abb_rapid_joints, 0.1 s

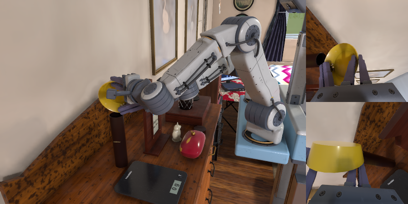R joints -65 57 44 -70 56 -19, 760 376 241, 91 11 -39, -33 -35 -88, 4. L joints 50 25 98 92 83 145, 773 389 349, 84 -54 -5, 3 -5 100, 10. Torso joints 918. Camera 388 981 554, 36 -85 -38, -93 -37 -4
T_ROB_R: MoveAbsJ [-65.0,57.2,44.1,-70.1,56.2,-19.0], vmax, fine, tool0;
T_ROB_R: g_MoveTo 3.9;
T_ROB_L: MoveAbsJ [50.3,25.4,97.8,91.7,82.7,144.9], vmax, fine, tool0;
T_ROB_L: g_MoveTo 9.5;
Set_torso [918.1];

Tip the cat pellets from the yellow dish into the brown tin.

T_ROB_R: MoveAbsJ [-65.0,57.2,44.2,-70.1,56.2,-19.0], vmax, fine, tool0;
T_ROB_R: g_MoveTo 7.0;
T_ROB_L: MoveAbsJ [50.3,25.4,97.9,91.8,82.8,145.0], vmax, fine, tool0;
T_ROB_L: g_MoveTo 0.2;
